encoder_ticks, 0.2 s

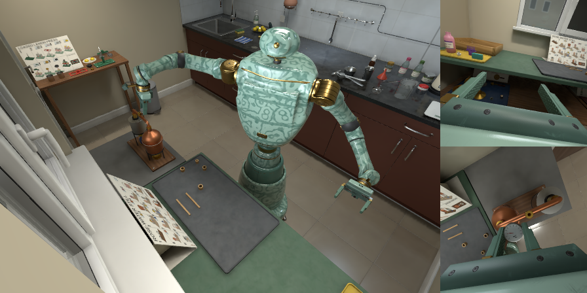R joints 82 94 -67 97 119 -107 -112, 391 -593 328, 19 -11 -98, -53 -85 -1, 34. L joints -33 28 31 81 -49 67 -142, 290 497 86, 95 -31 -7, -31 -95 -5, 110. Torso joints 358. Base. Camera 1117 286 1058, -63 -36 -69, -48 88 -2
2975,3118,1288,3147,3401,836,777,34,1671,2361,2401,2965,1496,2807,438,110,358,0,0,2048

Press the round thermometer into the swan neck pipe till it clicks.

2974,3116,1290,3123,3395,839,754,26,1671,2361,2401,2965,1496,2807,438,110,358,0,0,2048
